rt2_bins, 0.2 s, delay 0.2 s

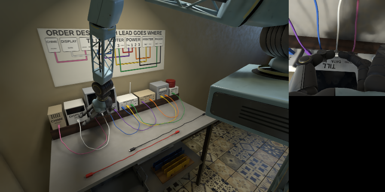R 825 224 901, 47 -9 -88, 16 99 -1, 8, tips 0 -17 159, 30 125 157, 0 14 161, -30 127 155. Base. Camera 67 530 1366, 68 -62 -40, -68 -73 -2

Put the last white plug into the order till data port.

0 129 128 128 128 128 128 255 128 128 128 128 128 128 128 128 128 128 128 128 128 128 128
